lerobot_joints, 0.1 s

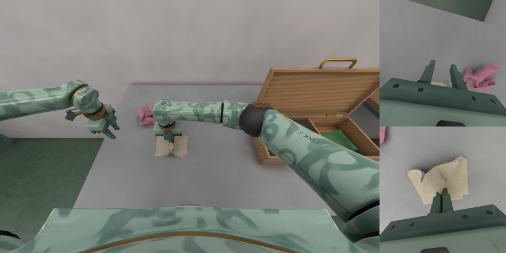R joints 73 -6 -95 69 98 -96 106, 425 89 59, 1 0 -100, 1 -100 0, 3. L joints 94 63 -111 107 -120 83 -69, 428 334 122, 0 0 -100, 100 -1 0, 38. Torso joints 385. Base. Head 0 54. Camera 123 1 591, 58 0 -81, 0 -100 0
{"right_j1.pos": 72.9, "right_j2.pos": -5.9, "right_j3.pos": -95.1, "right_j4.pos": 69.1, "right_j5.pos": 98.3, "right_j6.pos": -95.8, "right_j7.pos": 106.4, "right_grip.pos": 3, "left_j1.pos": 94.3, "left_j2.pos": 62.8, "left_j3.pos": -110.6, "left_j4.pos": 107.1, "left_j5.pos": -120.4, "left_j6.pos": 82.6, "left_j7.pos": -68.6, "left_grip.pos": 34, "t1.pos": 384.6, "forward.pos": 0.0, "left.pos": 0.0, "turn_left.pos": 0.0, "pan.pos": 0.1, "tilt.pos": 54.4}

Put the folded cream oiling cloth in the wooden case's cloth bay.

{"right_j1.pos": 75.4, "right_j2.pos": -5.3, "right_j3.pos": -94.3, "right_j4.pos": 71.8, "right_j5.pos": 101.6, "right_j6.pos": -98.5, "right_j7.pos": 108.9, "right_grip.pos": 5, "left_j1.pos": 94.3, "left_j2.pos": 62.8, "left_j3.pos": -110.6, "left_j4.pos": 107.1, "left_j5.pos": -120.4, "left_j6.pos": 82.5, "left_j7.pos": -68.6, "left_grip.pos": 34, "t1.pos": 384.6, "forward.pos": 0.0, "left.pos": 0.1, "turn_left.pos": 0.0, "pan.pos": 0.0, "tilt.pos": 54.4}
